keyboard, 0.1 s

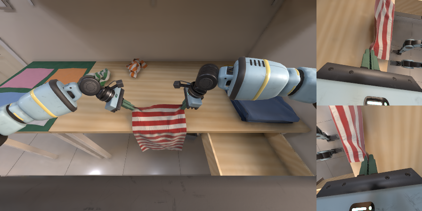R 129 429 333, -21 97 12, -1 -13 99, 2. L -137 433 332, 62 78 9, -1 11 -99, 2. Base. Head 0 52. Camera 1306, 0 78 62, 100 0 0

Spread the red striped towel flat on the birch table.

R> f2 w11 L> f3 w10
